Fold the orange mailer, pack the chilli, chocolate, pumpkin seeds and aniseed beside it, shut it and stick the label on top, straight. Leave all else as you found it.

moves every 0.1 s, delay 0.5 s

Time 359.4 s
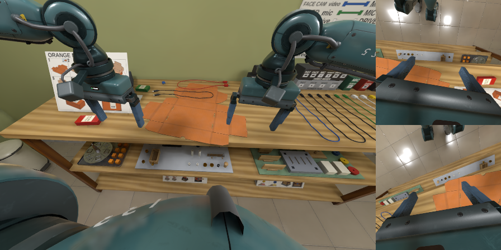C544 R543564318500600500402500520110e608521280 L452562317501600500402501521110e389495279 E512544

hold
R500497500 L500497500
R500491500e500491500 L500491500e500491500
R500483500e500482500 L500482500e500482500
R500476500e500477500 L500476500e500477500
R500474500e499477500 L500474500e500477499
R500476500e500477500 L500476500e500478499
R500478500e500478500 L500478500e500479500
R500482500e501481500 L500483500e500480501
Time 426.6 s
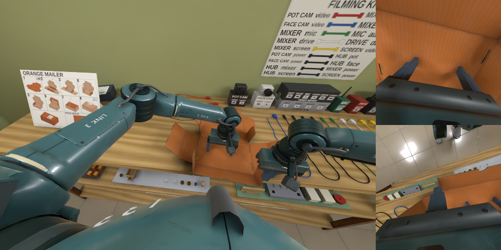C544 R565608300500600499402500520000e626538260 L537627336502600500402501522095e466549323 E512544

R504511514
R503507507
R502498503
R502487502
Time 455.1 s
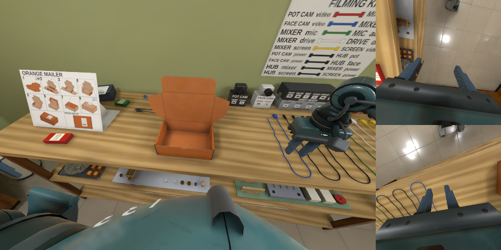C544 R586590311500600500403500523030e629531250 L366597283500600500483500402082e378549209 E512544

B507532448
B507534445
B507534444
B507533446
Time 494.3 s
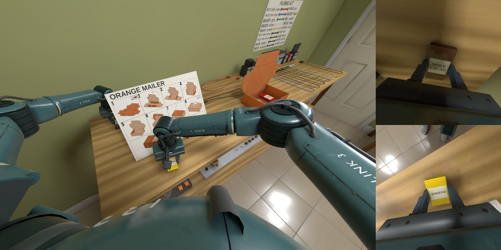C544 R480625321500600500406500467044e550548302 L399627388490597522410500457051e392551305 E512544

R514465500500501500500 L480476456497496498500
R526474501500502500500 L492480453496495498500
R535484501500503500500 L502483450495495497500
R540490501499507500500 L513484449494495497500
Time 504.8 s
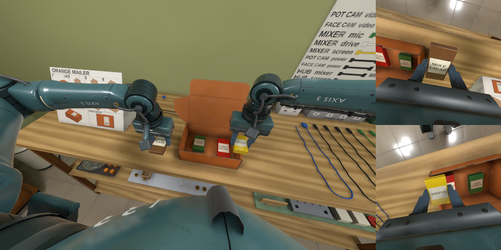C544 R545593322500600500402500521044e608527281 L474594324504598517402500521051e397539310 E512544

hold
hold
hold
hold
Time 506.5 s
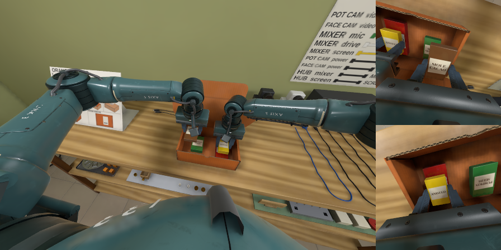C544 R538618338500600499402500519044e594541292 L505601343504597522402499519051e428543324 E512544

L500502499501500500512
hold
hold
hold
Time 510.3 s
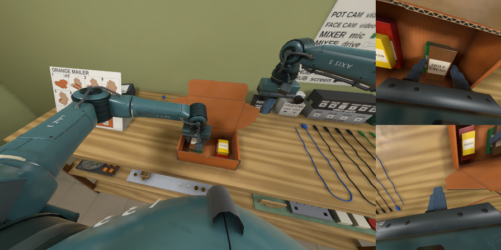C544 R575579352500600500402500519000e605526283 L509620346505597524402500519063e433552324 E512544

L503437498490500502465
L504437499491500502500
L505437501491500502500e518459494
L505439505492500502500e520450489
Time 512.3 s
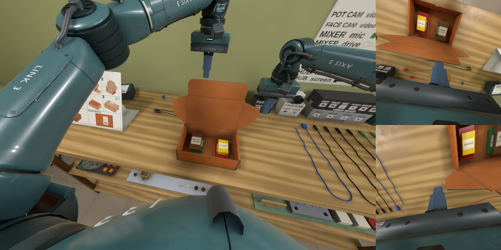C544 R575579353500600500402500519000e605526283 L516549364500600500402500519000e458513320 E512544

L500512498
L499513492
L497512485
L496514482
L496516482
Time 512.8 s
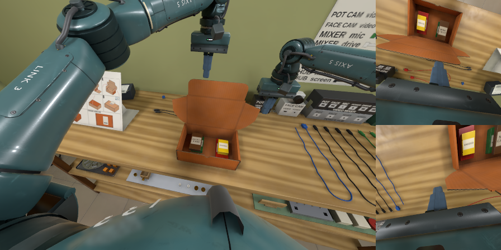C544 R575579353500600500402500519000e605526283 L516549364500600500402500519000e458513320 E512544

L496521482
L496526481
L497534484
L498539488
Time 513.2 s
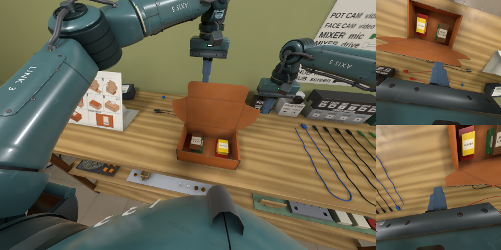C544 R575579353500600500402500519000e605526284 L515552360501600501402501519000e454513321 E512544

L499534491
L499530493
L500529498
L501527503
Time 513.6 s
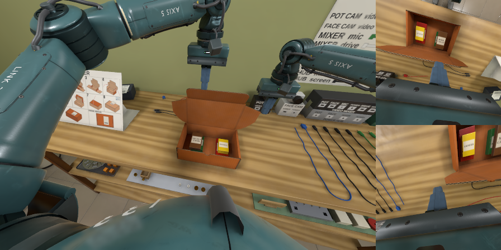C544 R575579353500600500402500519000e605526284 L513556351501600500402501519000e446514322 E512544

L501523507
L502520508
L502517509
L502515509
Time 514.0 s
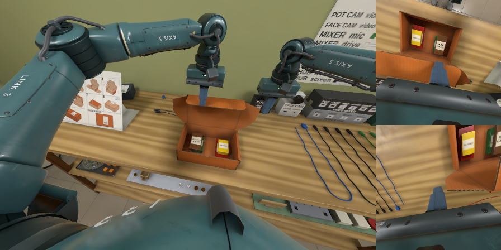C544 R575579353500600500402500519000e605526284 L513569347500600500402500519000e442519323 E512544

L501509506
L500502501
L499488494
L498475488
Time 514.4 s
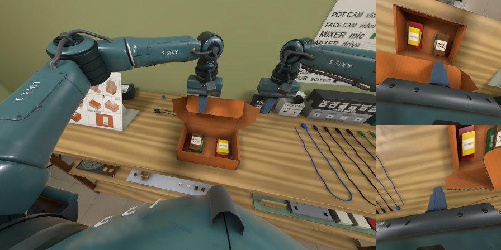C544 R575579353500600500402500519000e605526283 L513578350500600500402500519000e442525325 E512544

L498465490
L496460496e498478494
L484464505
L468473513
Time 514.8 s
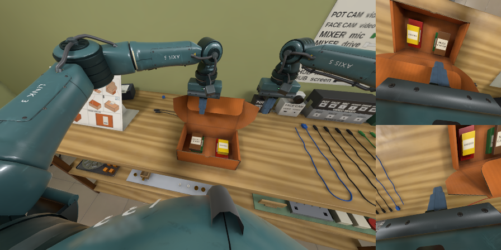C544 R575579352500600500402500519000e605526283 L513578350500600499402500519000e442525325 E512544

L454486519
L446496523
L443501524
L445504524
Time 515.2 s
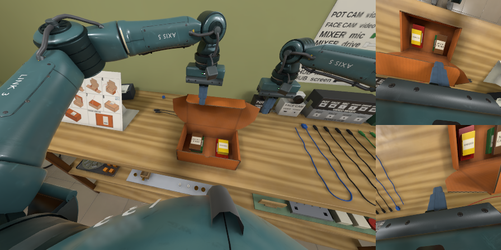C544 R575579352500600500402500519000e605525283 L511564348500600500402500520000e441519323 E512544

L458517528
L474533531e493515502
L493547526e504518506
L506550516e510520508
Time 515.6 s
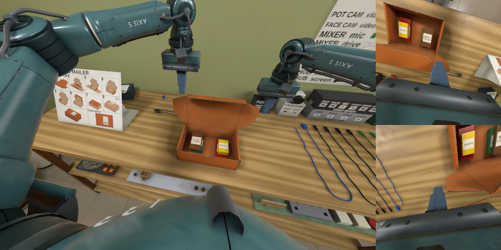C544 R575579352500600500402500519000e605525283 L491559356500600500402500519000e428517321 E512544

L508533507
L504512502
hold
hold
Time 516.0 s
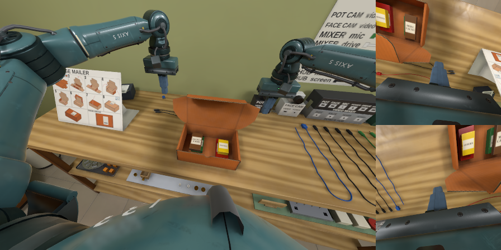C544 R575579353500600500402500519000e605526283 L476569368501600500402501519000e419523319 E512544

hold
hold
L500499500
hold
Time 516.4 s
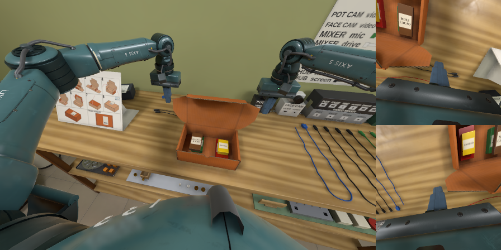C544 R575579352500600500402500519000e605526283 L478580371500600500402500519000e421528322 E512544

L500499500
hold
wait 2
R498500503 L503500501
R496500505 L506500503
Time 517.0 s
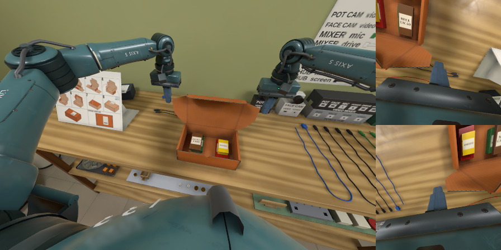C544 R575579353500600500402500519000e605526283 L478580371500600500402500519000e421528322 E512544

R495501505 L507500502
R495501502 L506500499
R494500497 L504500495
R493499493 L503500491
R494499490 L502500488
R491499487 L503500485
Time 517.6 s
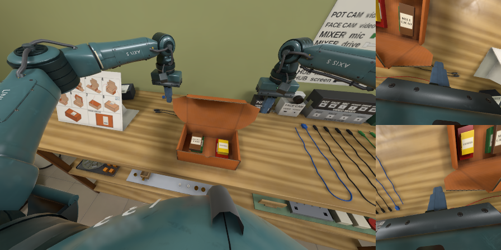C544 R574579354500600500402500519000e603526285 L480580372500600500402500519000e423528322 E512544

R489499486 L505500483
R486499486 L507500482
R484500487 L510501482
R482500488e501495498 L512501482
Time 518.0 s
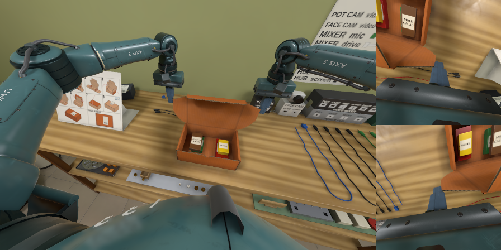C544 R572579353500600500402500519000e604525284 L481580370500600500402500519000e423528322 E512544

R482500490 L513501483
R481500492 L515501485
R479500494 L518501487
R479500497 L520500489
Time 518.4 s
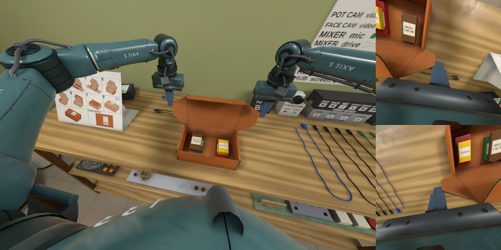C544 R569579347501600500402501519000e607525282 L481580364499600500402499519000e419527321 E512544

R479500500 L520500492
R482500503 L519500495
R489500502 L512500498
R497500500 L502500500
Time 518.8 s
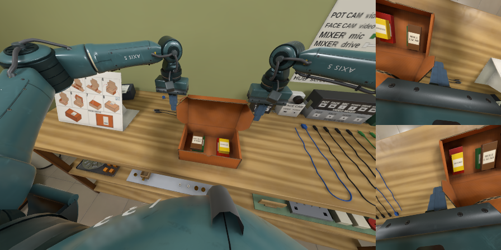C544 R562579342501600500402501519000e606524282 L486580356500600500402500519000e420527321 E512544

R510500498 L489500503
R524500497 L477500507
R532500500 L471500513
R531501506498500500500 L474501516499500501500e488499496
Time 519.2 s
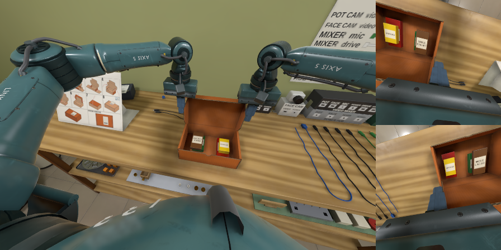C544 R553579342500600500402500519000e602523285 L494580353500600500402500519000e425527323 E512544

R521505513492500501500 L486505519492500502500
R510509518485500503500 L498508520485500503500
R505511521482500503500 L504510520482500504500
R503509517485500503500 L504508516484500503500
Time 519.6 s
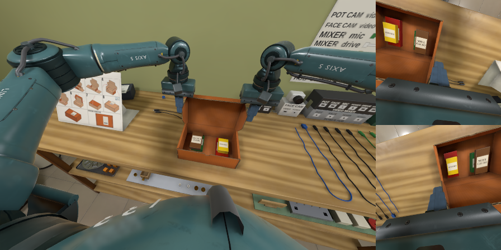C544 R557579341500600500402500519000e605524283 L490580354500600500402500519000e422527322 E512544

R501504508492500501500 L503504508492500502500
hold
hold
L499500500500500500500
